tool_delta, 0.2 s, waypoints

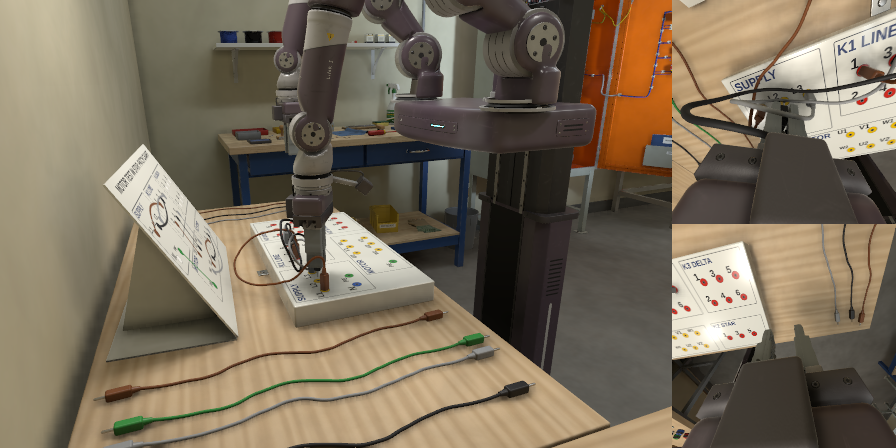R -122 177 1197, -1 100 0, -32 0 95, 30. L -43 306 741, 1 100 -1, 20 1 98, 12. Base. Camera 1210, -1 31 95, 100 3 0

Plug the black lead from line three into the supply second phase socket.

R500500500 L502500509500500500488 B500500500
